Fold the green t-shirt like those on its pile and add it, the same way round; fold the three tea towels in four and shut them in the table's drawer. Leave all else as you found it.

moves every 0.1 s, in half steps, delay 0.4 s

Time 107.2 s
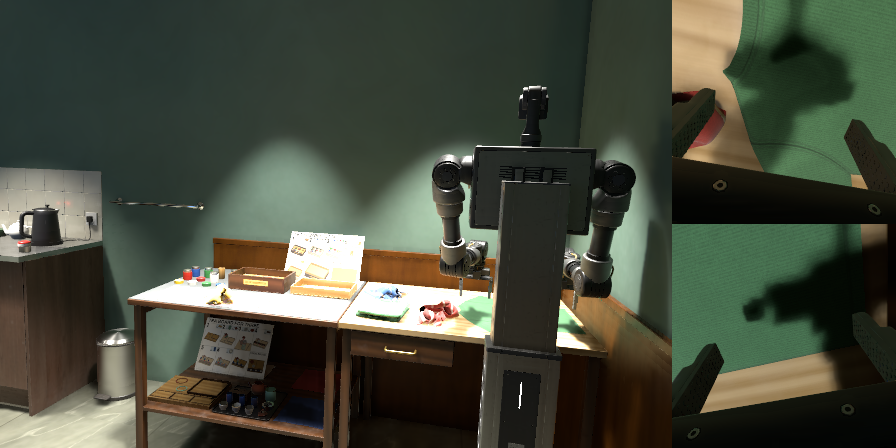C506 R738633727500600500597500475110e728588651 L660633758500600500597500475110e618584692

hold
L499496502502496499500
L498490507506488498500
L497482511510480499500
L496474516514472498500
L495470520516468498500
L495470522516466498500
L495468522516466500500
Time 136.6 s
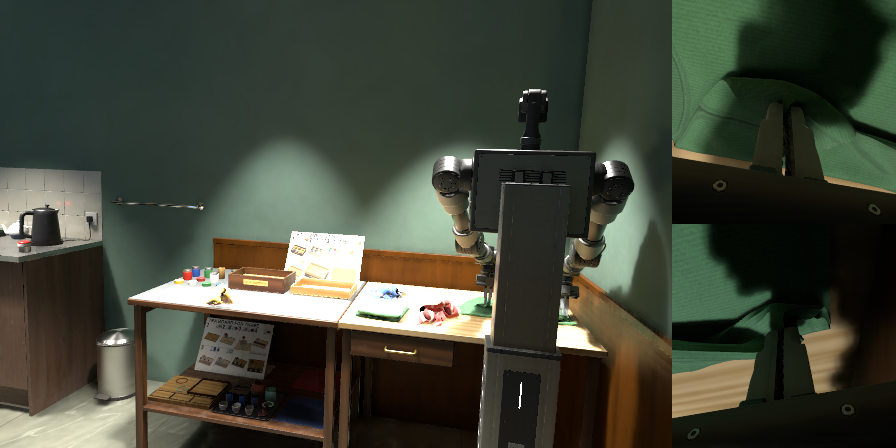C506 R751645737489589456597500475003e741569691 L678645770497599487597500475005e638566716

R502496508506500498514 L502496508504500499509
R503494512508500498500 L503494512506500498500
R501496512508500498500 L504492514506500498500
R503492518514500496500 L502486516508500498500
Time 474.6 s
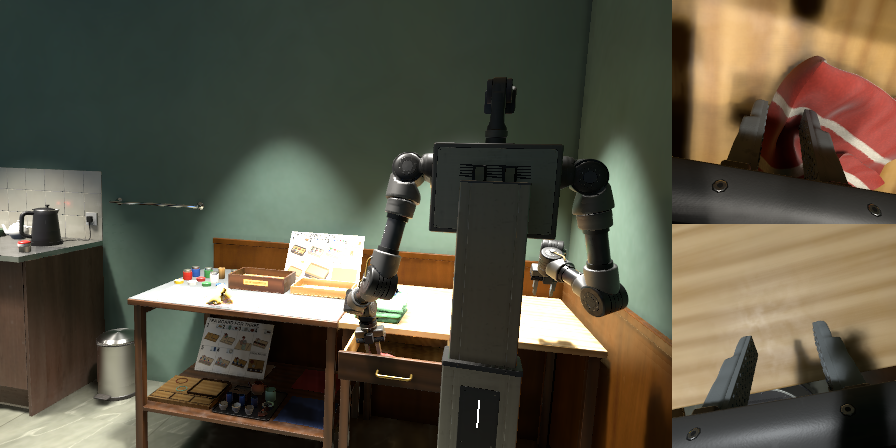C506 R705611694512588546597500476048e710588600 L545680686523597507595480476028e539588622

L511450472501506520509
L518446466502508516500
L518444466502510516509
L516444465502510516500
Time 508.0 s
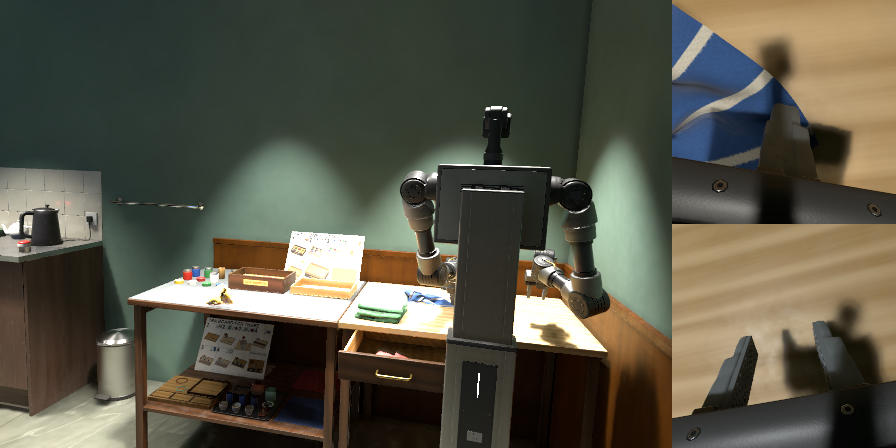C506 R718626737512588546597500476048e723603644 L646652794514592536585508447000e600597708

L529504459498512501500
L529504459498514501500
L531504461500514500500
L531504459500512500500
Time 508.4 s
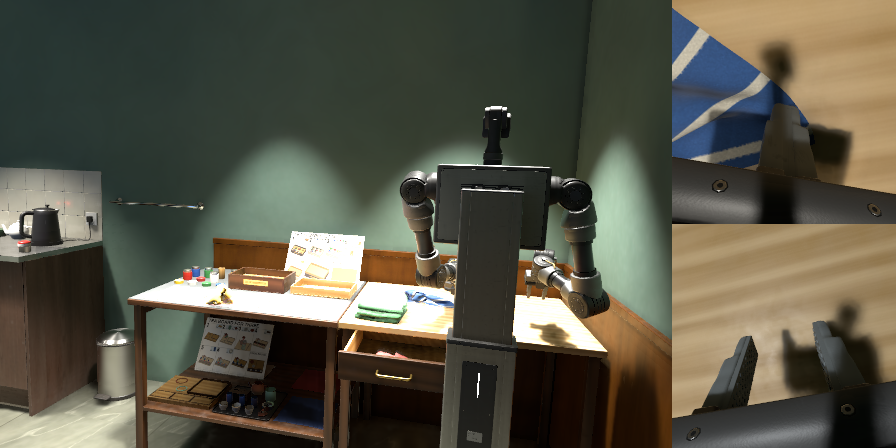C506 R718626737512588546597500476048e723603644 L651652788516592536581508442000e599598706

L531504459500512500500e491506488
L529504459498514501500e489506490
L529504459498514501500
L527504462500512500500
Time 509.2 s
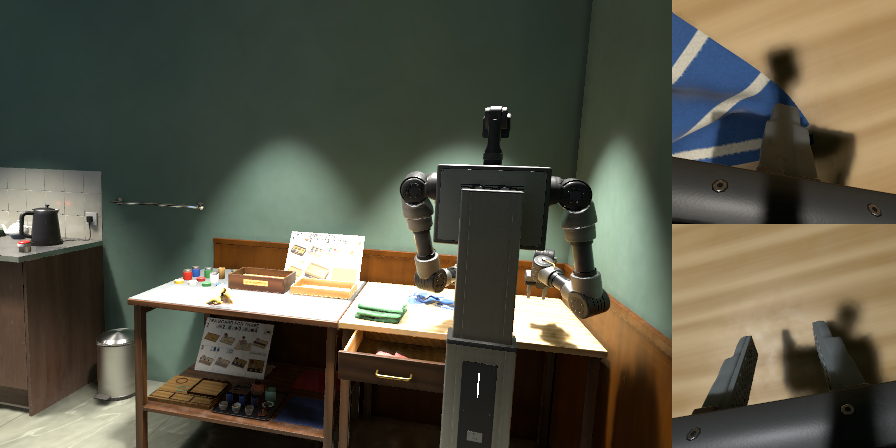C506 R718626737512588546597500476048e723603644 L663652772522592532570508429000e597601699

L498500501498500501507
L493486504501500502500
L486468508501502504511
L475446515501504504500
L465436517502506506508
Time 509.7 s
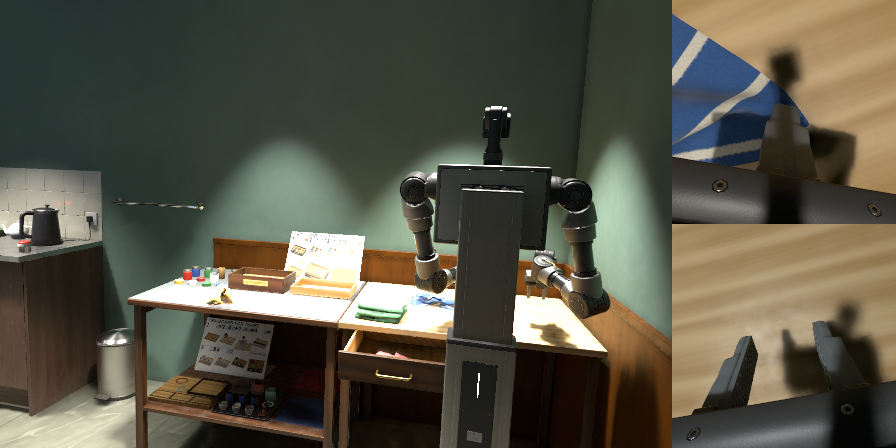C506 R718626737512588546597500476048e723603644 L664652770523592531568508427000e597601698

L448444522504510509500
L435462521505516511508
L427470523505518511500
L424472524505520511508
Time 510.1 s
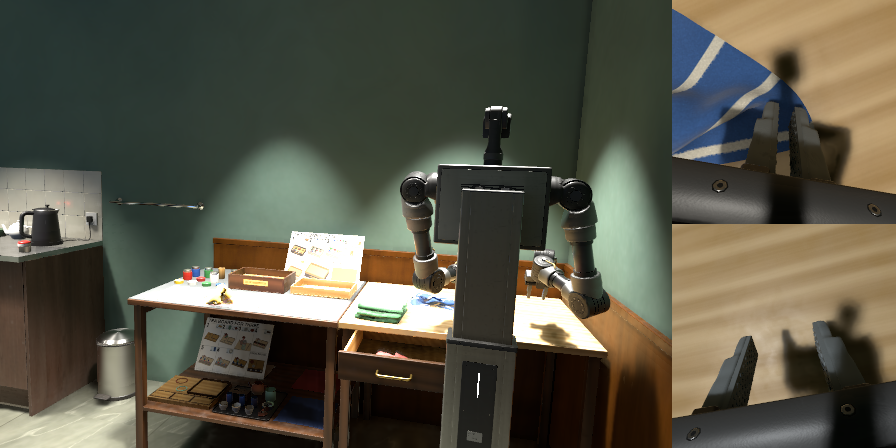C506 R718626737511588546597500476048e723603644 L661646771521593531567509426011e595601700

L422474525505520513500
L422474525505520513508
L424472526505520513500
L424474526505520513507
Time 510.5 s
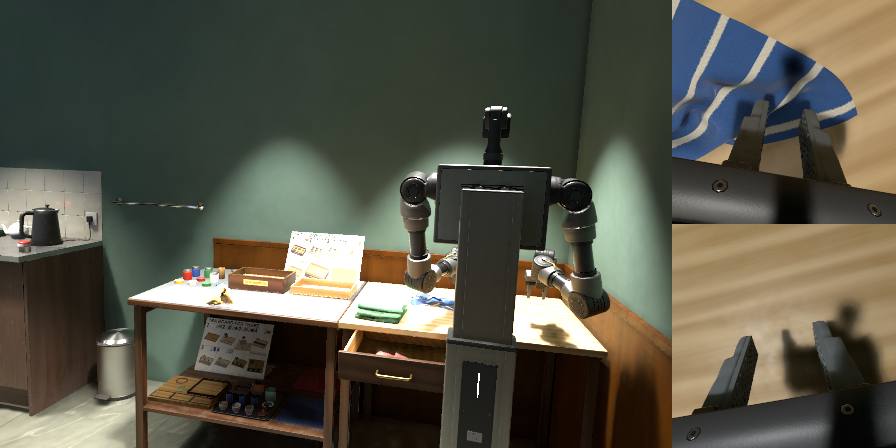C506 R718626737511588546597500476048e723603644 L649637776518593533559516421027e587602703

L422474525505520513500
L424476524504520514500
L422480525504524515500
L422486527504528515505
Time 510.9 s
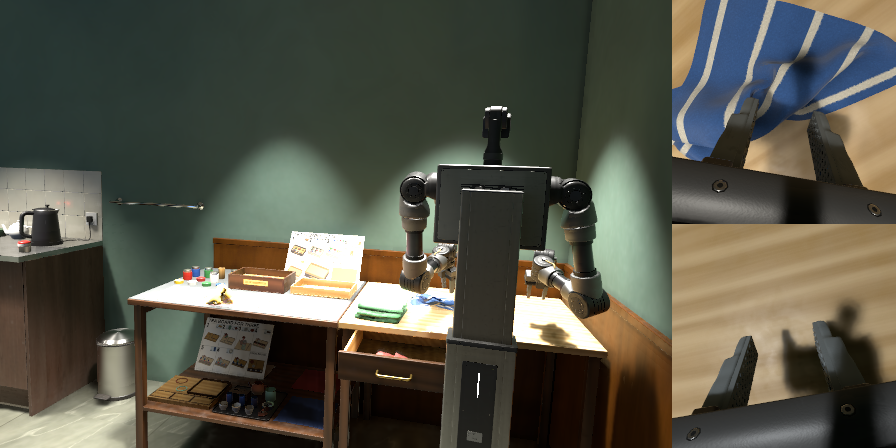C506 R718626737511588546597500476048e723603644 L633631781515593534545524414043e582603702

L420490527503530518500
L420490527503530518500
L418490526503530518500
L420490525503530518504
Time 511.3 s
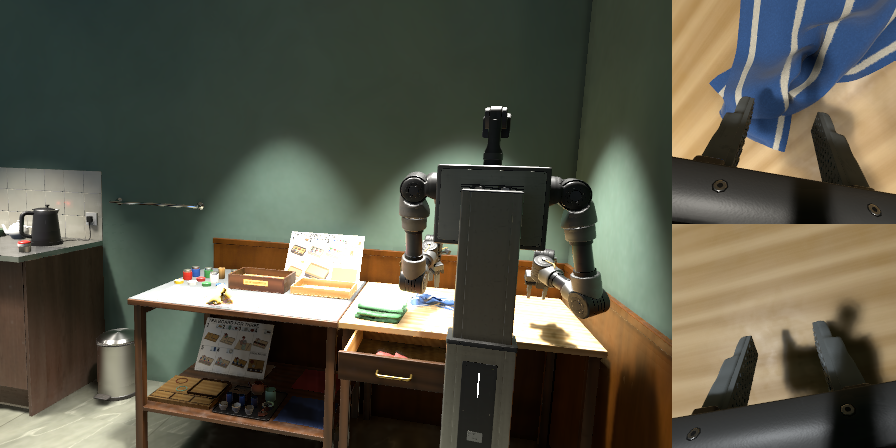C506 R718626737511588546597500476048e723603644 L617626786512593535528530409050e581603701

L420488525503530518500
L422488525505530517500
L437492521504524514500
L456494514503516510500
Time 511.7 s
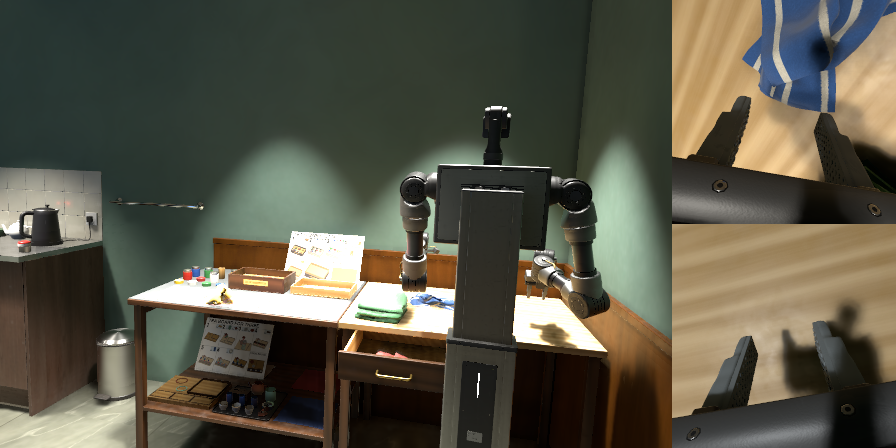C506 R718626737512588546597500476048e723603644 L600624792508594534503534406055e582602703

L477496508502508506500
hold
L500500500
hold
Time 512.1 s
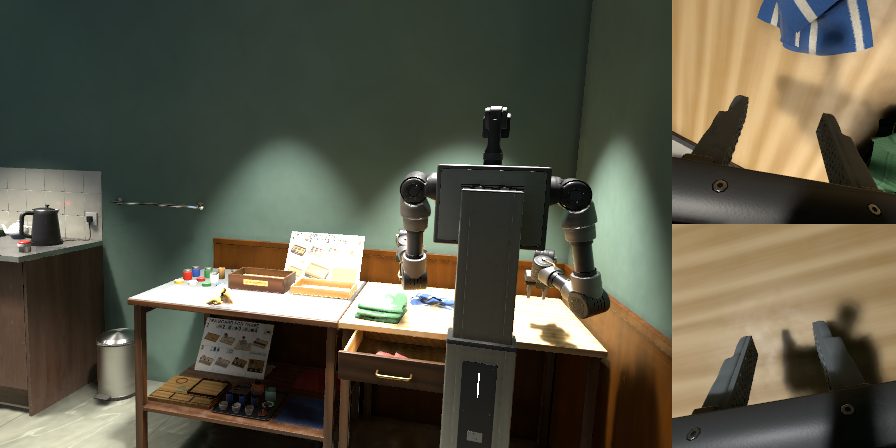C506 R718626737512588546597500476048e723603644 L586622796505593535482535408059e582601706

hold
B500500505
B500500519
R498500501 L498500499 B500500538
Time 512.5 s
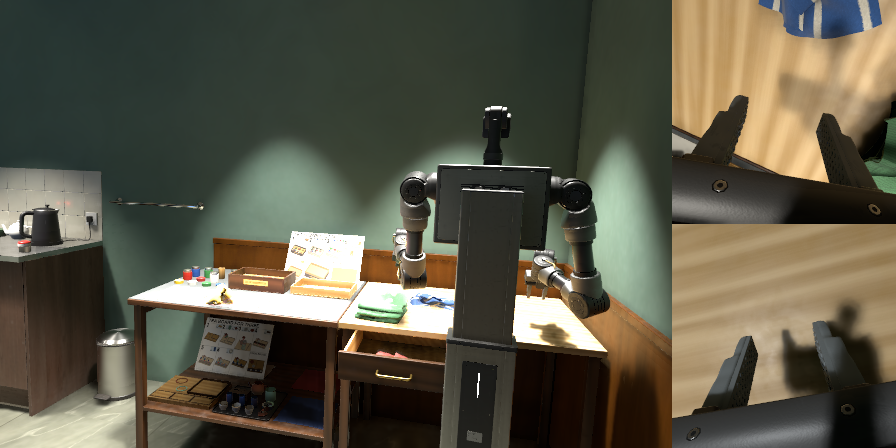C506 R718626737511588546597500476048e723603644 L582621798504593536476535410059e581601707

B500500551
B500500555
R498498501 L498500501 B500500549
B500500534
B500500515
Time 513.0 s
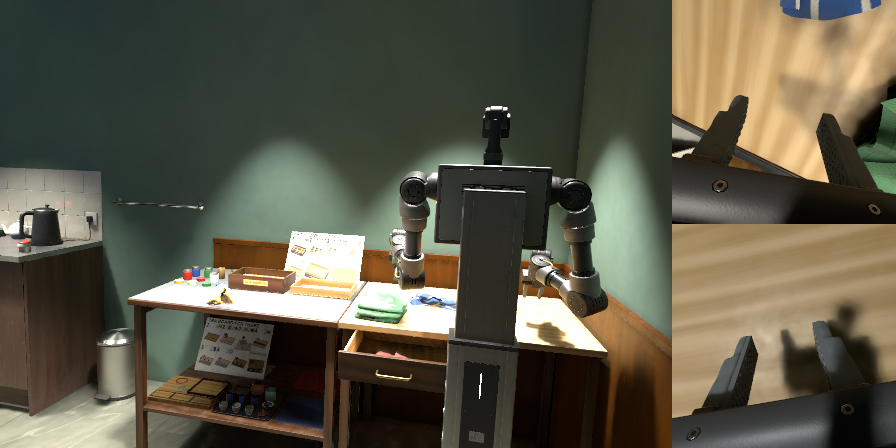C506 R713626742509588546598500481048e722603649 L574621795502593536481535408059e578601704

R506502498 L506498500
hold
R500500500
hold
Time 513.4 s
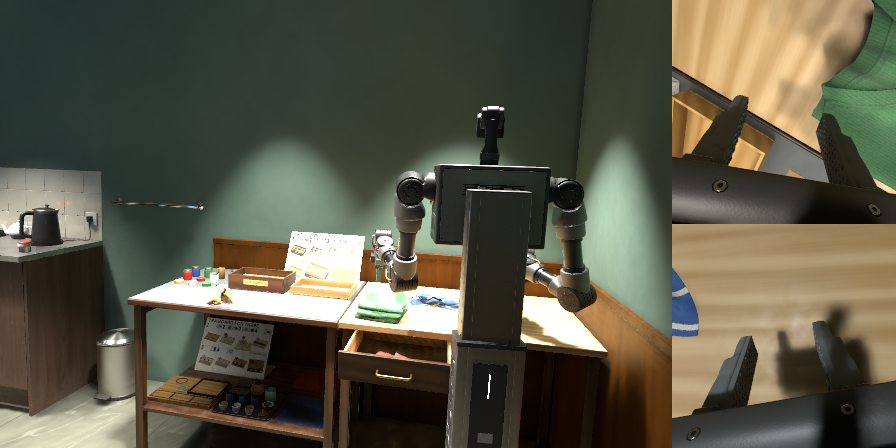C506 R698626752503588547600500495048e721603662 L553622785497593536494535407059e570601696

hold
hold
hold
R500494500e500494500 L500494500
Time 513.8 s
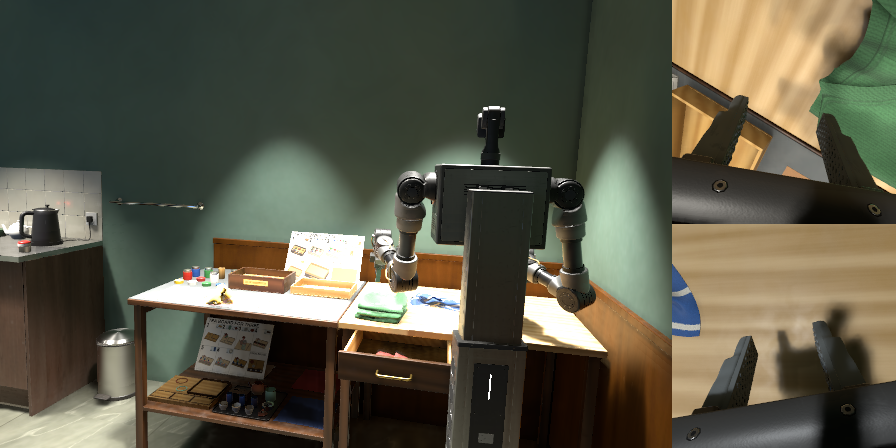C506 R698626752502588547600500495048e720603662 L553621785497593536494536407059e569601696

R500480500e500480500 L500480500e500480500
R500462500e500464500 L500462500e500464500
R499452498e505454503 L500452500e501456502
R499448498e507452504 L500448500e501454502
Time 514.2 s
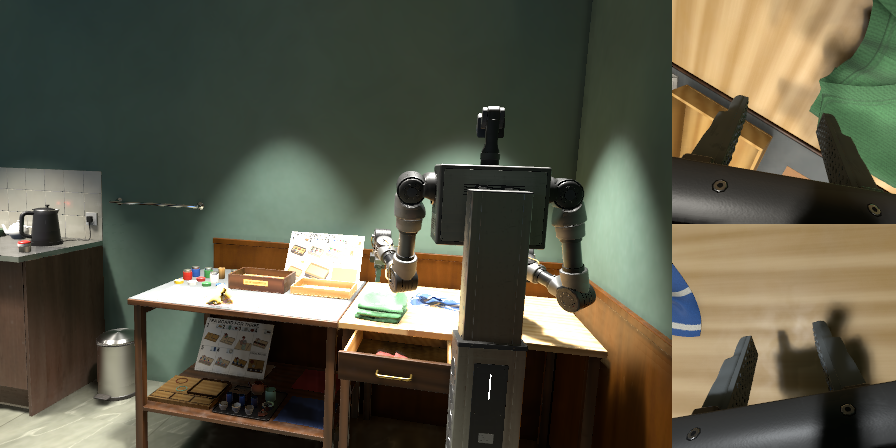C506 R698626752502588547600500495048e721603662 L553621785497593536494535407059e569601696

R500454500e502456501 L500454500e500456500
R501468502e488462495 L500466500e499460496
R500486500e488480495
Re495494497
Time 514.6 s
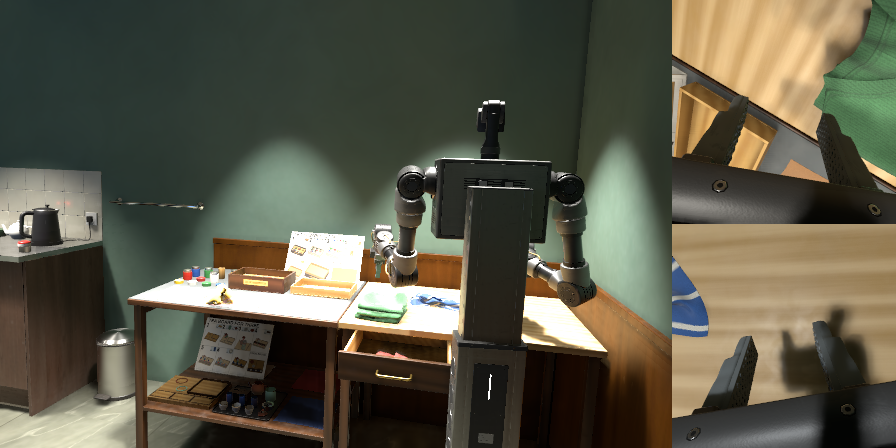C506 R698619752502588547600500495048e721597662 L553615785497593536494535407059e569595696

hold
hold
hold
R500498500
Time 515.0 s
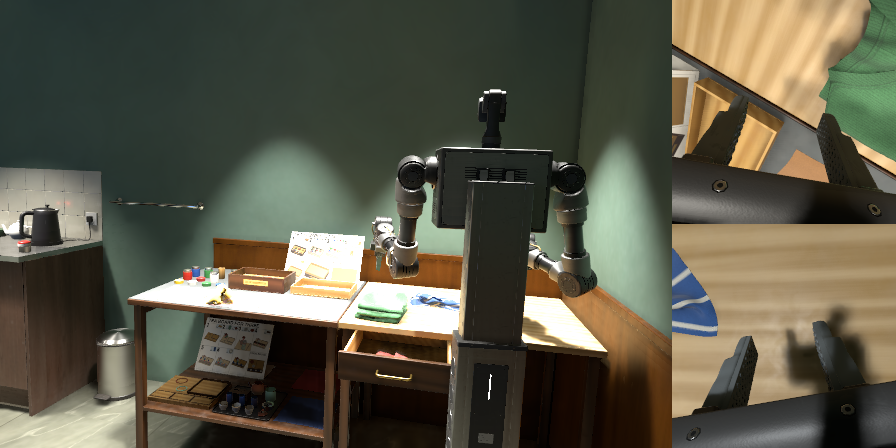C506 R698612753502588547600500495048e720589662 L553608785497593536494536407059e569587696

R494502502499496498500 L506502500
R489508505497488495500 L515506502498498499500
R482514511492480492500 L528514503496496499500
R475520515489472488500 L538520504494496500500
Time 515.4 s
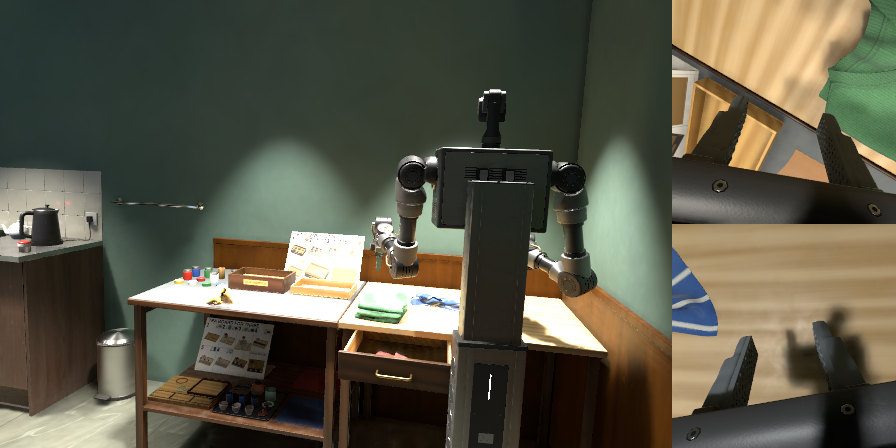C506 R698612752502588547600500495048e721589662 L553608785497593536494535407059e569587696

R471524516488466487500 L545524507494496500496
R469526516488464487500 L548522508493496498500
R469526516488466487497 L547522506493496498495
R469524516488466487497 L547522506493496498500
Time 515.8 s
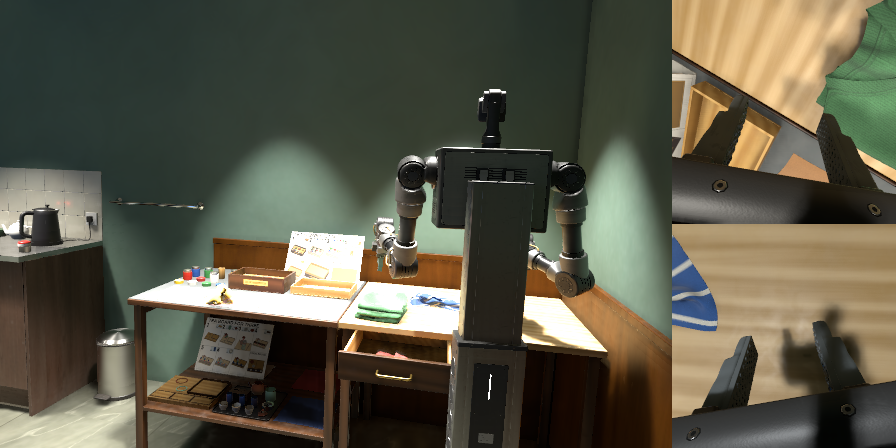C506 R696614753502589545600497503048e718590663 L556609786497594534496534406059e568587696

R471524516488464487500 L547524506493496498497
R471524516488464487500 L547522506493496498500
R471526516488466487500 L547522506493496498500
R471524516488466487500 L548522508493496498500
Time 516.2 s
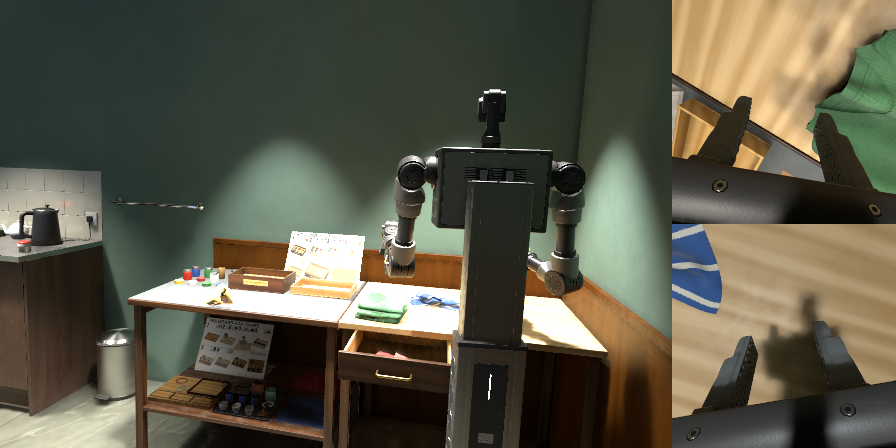C506 R690618757500592538596490524048e711590668 L564613787496595530498530405054e567587698

R471524516488466487500 L549524506493496498496
R471524516488464487497 L549522506494496500500
R471524516488466487500 L547522506492496500500
R471524516488464487500 L547522506491496498500
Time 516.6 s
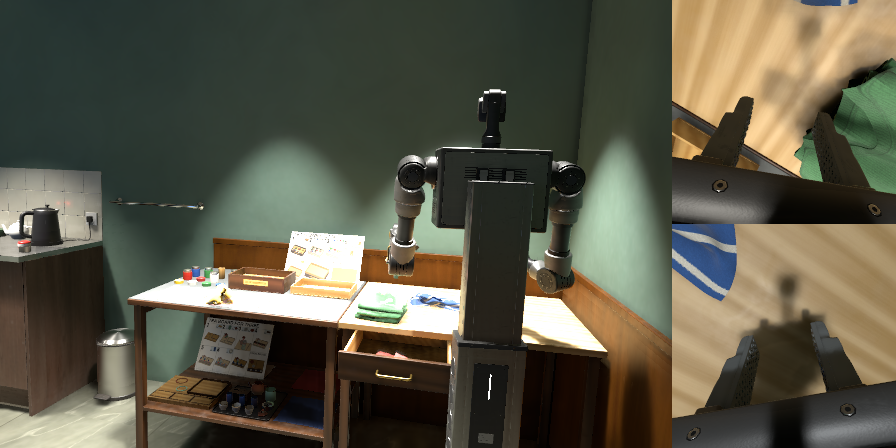C506 R684625760502596529584483552045e706590674 L575619788496597524502525403051e568586700

R475520515491470488500 L543520507493496498497
R482514511494478491500 L530514505
R489508505495486495500 L519508501498498499500
R494504502
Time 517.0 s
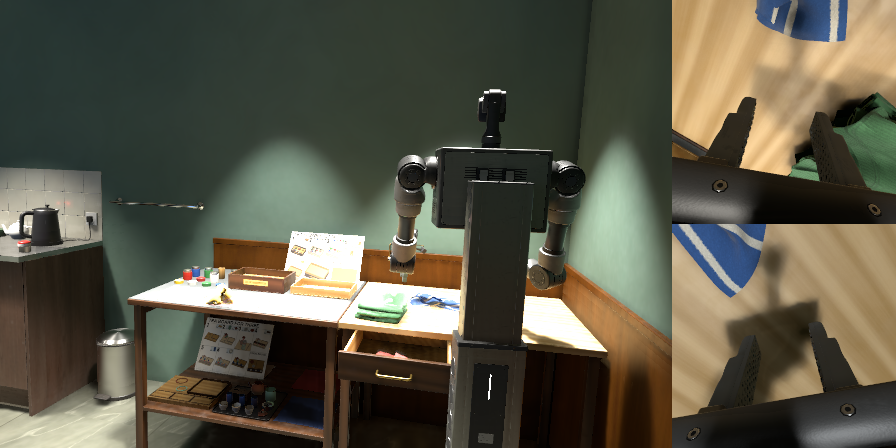C506 R678630764505598521566481572042e702588681 L585624790496598519505519402047e570584705

R498500501500498500500 L502500499
hold
hold
R495508503498494499500 L506510500498498501500
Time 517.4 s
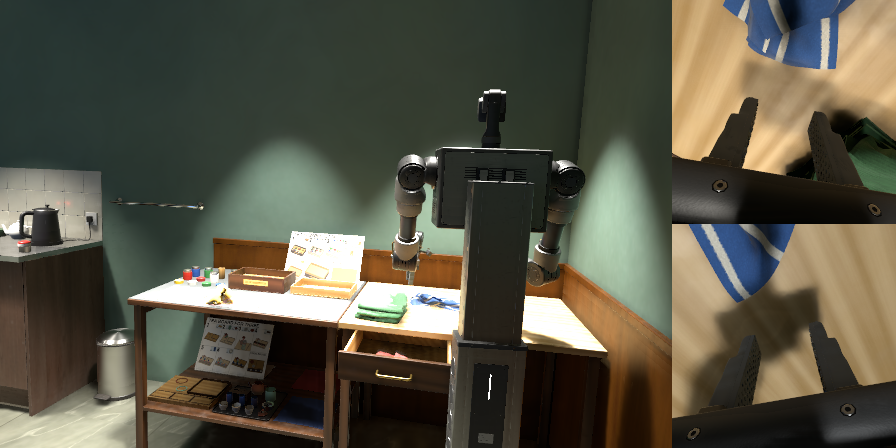C506 R674633766508598517551481584042e699587686 L592627791497599516508516402044e573583708

R489516505493486498500 L512522499496498501500
R480522509488478495500 L518534499492498500500
R476526510486474493500 L521540503489496499497
R472528513484472494500 L524542504489494499500
